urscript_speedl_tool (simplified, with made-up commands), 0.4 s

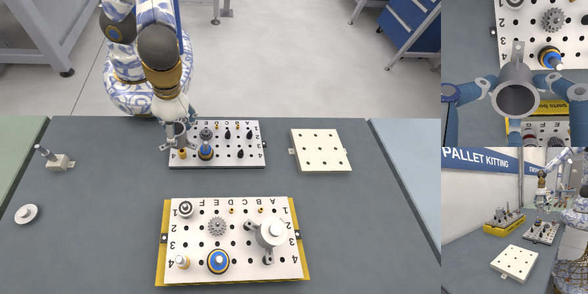R -101 483 352, -1 100 1, 87 1 -50, 50, tips 0 -32 146, 29 17 146, -28 17 146. Base. Camera 1525, 4 85 53, 100 -5 0

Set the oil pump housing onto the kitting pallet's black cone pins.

speedl(in_tool([0.084, 0.080, 0.001, 0.01, -0.01, -0.69]), a=5)
rq_move(192)
set_thumb([0.000, 0.000, 0.000])
set_index([0.000, 0.000, 0.000])
set_middle([0.000, 0.000, 0.000])
set_base([0.000, 0.000, 0.000])
